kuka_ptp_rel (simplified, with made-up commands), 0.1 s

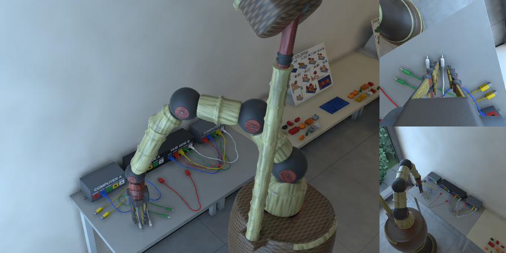R joints -42 38 40 80 -1 23 -118, 456 380 35, 0 0 -100, 33 95 0, 22. Torso joints 344. Base. Camera -592 879 1423, 65 -46 -61, -57 -82 3

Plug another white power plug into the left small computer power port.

PTP_REL {A1 -0.05, A2 0.50, A3 0.03, A4 -0.33, A5 -0.01, A6 -0.21, A7 0.06}
